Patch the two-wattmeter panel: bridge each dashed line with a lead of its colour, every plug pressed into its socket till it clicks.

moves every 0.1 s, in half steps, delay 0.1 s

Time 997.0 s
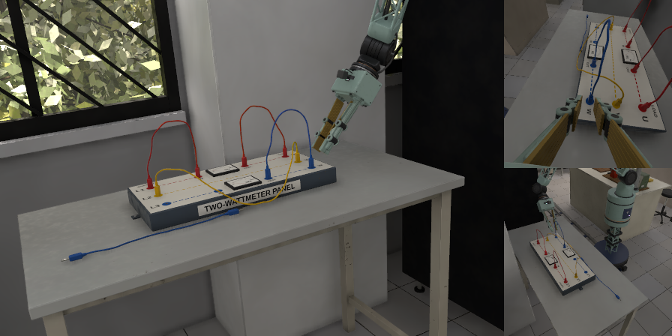C518 R546600614443578472456500590030e612443570

R491422433517492480500
R479432422518490475500
R465442416521488473500
R455452414521488473500
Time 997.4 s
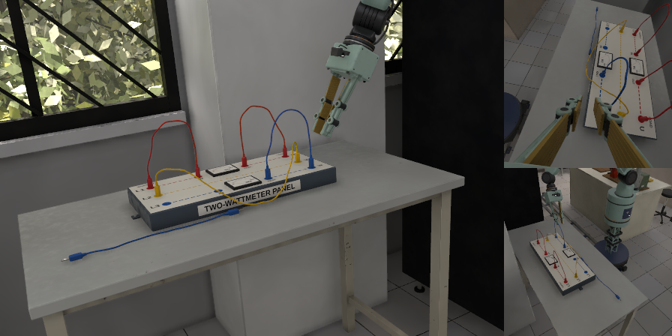C518 R544584600455588481451494587030e608420550

R448462415521488473500
R445470418521490473500
R442478420521490473500
R440482425523490474500
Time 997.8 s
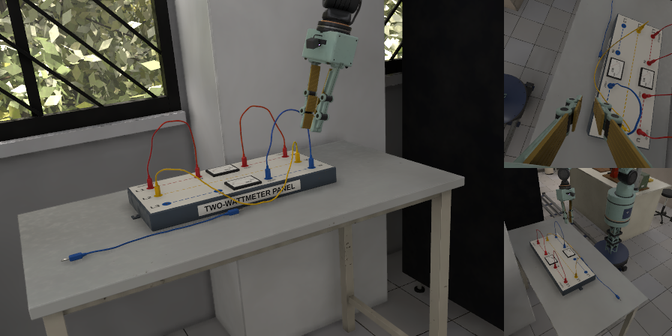C518 R533576582473596495444489582030e596404527

R440490430521490476500
R441492435520490477500
R442498439520492477500
R441502443520492477500
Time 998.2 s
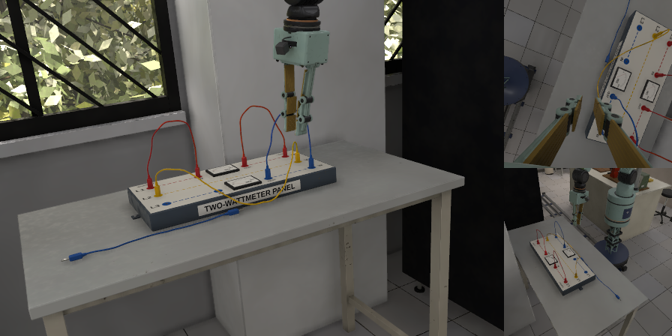C518 R521574568490599509436487576030e582398508

R438506443521492478500
R436510444522492477500
R431514444524492476500
R424518445525490474500
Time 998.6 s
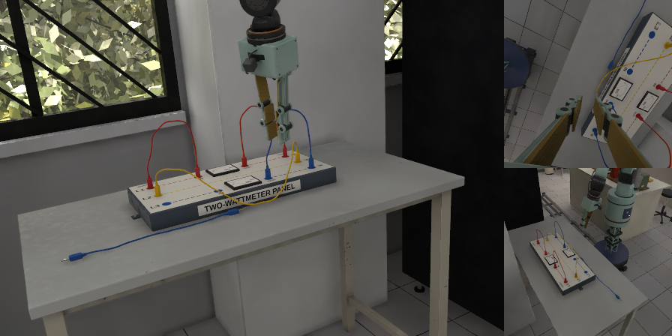C518 R507575556506597525429486570030e566401495

R422524446525490474500
R420530450525490474500
R420534453527490476500
R416542457527490476500
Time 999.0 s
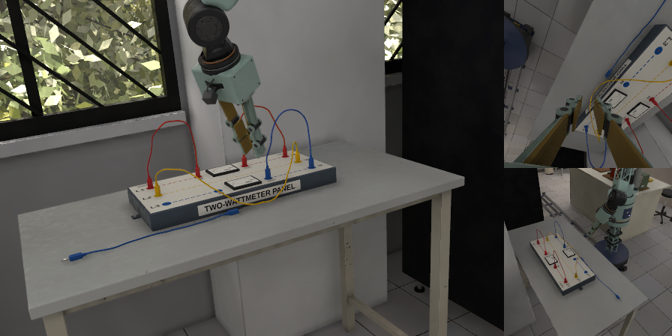C518 R490580545521588542422489562030e544412482

R416546460527490476500
R417552467525490474500
R422554473525490477500
R426558481524490479500
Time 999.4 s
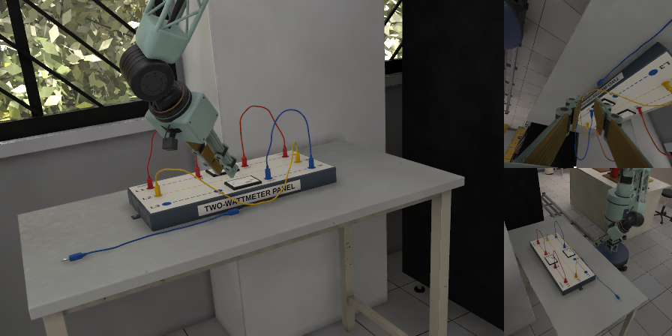C518 R475588537532576557418493556030e521433470

R433562488522490480500
R437566495519490483500
R446568503519490485500
R460562509515492489500
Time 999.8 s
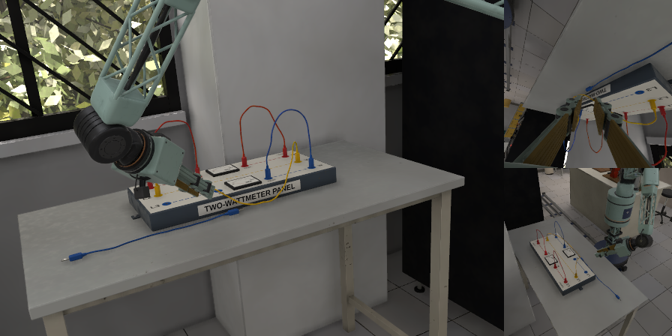C518 R458602534540559570414499550030e503460462

R478548514510492493500
R495530515
hold
hold
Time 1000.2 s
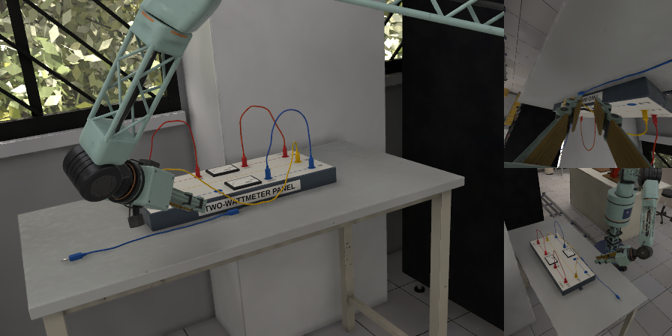C518 R453611536540553575412500547030e496477460

R501502501
hold
hold
R508500512
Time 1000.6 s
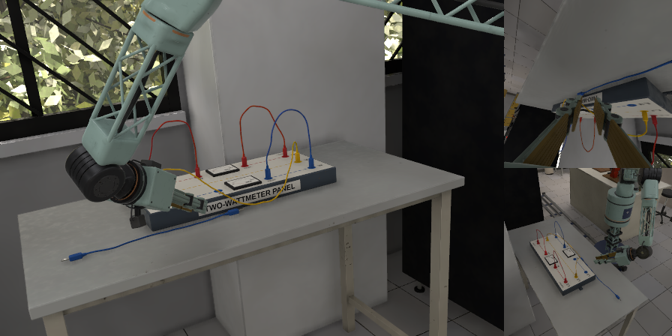C518 R453611536539553575412500547030e496477461

R517504528
R530514551
R536524564
R534540561499500499500
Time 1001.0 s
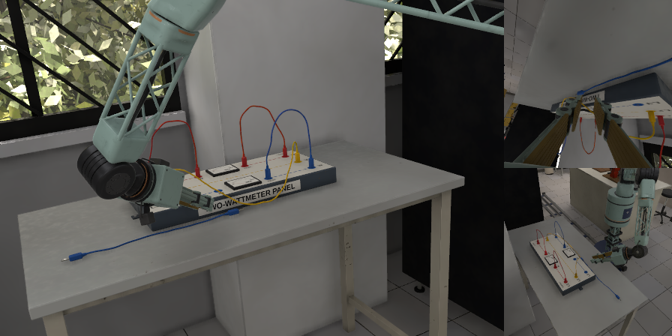C518 R457612542539553575412500547030e497476465

R524552548
R510550526
R504536507
R508518488
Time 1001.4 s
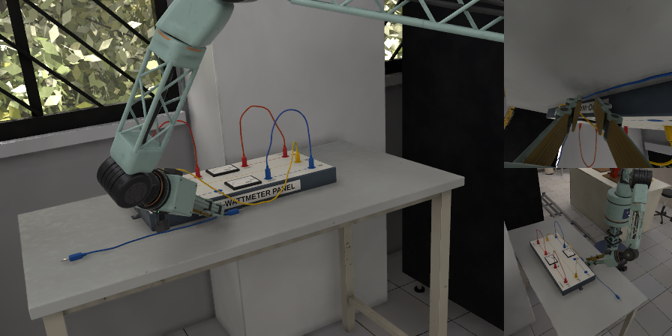C518 R462623553540553574412501547030e496482473

R517506477
R527500465
R533500456
R536500454
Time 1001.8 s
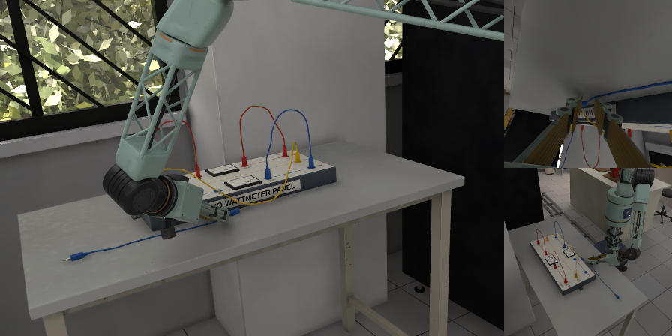C518 R465624548539553575411500546030e496481470

R535498452
R526488457500504500500
R516478461500508500500
R495470470499514499500
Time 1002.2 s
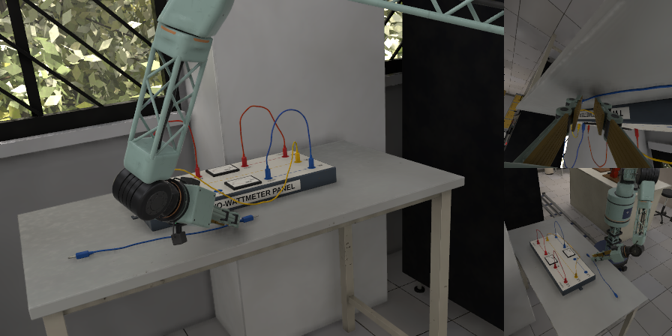C518 R473623537539553575411499546029e497476464

R472468474499520499500
R460472479499524499500
R460480479500522497500
R465488485501518499500
